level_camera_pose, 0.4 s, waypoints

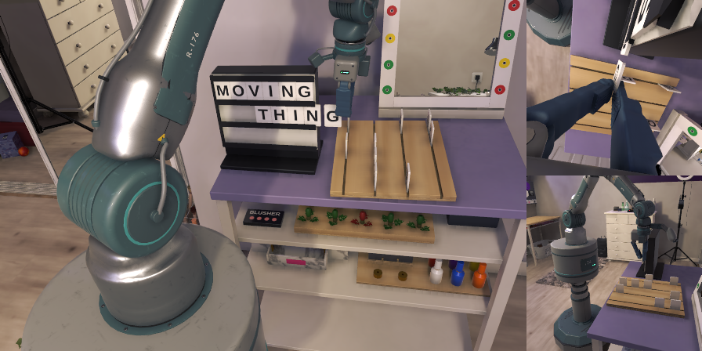R 136 487 895, -7 100 2, 27 0 96, 3. Camera 638, -6 58 81, 99 11 0
R534622474493600502527500596003

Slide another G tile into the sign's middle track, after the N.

R532622474493600502527500596000
